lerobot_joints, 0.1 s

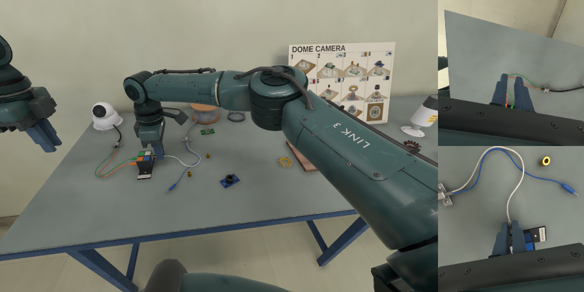R joints 97 -6 -105 51 106 -83 151, 542 56 32, -1 1 -100, -99 11 1, 6. L joints 118 43 -117 79 111 -88 114, 530 291 129, -1 1 -100, 99 -11 -1, 14. Torso joints 262. Base. Head -14 40. Camera 112 -20 400, 74 -19 -64, -24 -97 0
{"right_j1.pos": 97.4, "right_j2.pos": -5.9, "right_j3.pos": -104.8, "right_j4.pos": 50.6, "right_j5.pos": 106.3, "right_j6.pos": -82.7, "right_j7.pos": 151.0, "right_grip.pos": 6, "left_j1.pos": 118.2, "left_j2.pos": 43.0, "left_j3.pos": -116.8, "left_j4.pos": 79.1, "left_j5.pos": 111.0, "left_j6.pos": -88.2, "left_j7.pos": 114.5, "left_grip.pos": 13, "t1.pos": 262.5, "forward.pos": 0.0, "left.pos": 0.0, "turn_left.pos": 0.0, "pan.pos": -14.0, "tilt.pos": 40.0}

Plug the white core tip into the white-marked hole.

{"right_j1.pos": 97.1, "right_j2.pos": -7.0, "right_j3.pos": -104.5, "right_j4.pos": 49.1, "right_j5.pos": 106.2, "right_j6.pos": -82.7, "right_j7.pos": 150.7, "right_grip.pos": 0, "left_j1.pos": 118.1, "left_j2.pos": 43.0, "left_j3.pos": -116.8, "left_j4.pos": 79.1, "left_j5.pos": 111.0, "left_j6.pos": -88.2, "left_j7.pos": 114.4, "left_grip.pos": 13, "t1.pos": 262.5, "forward.pos": 0.0, "left.pos": -0.1, "turn_left.pos": 0.0, "pan.pos": -13.8, "tilt.pos": 39.9}
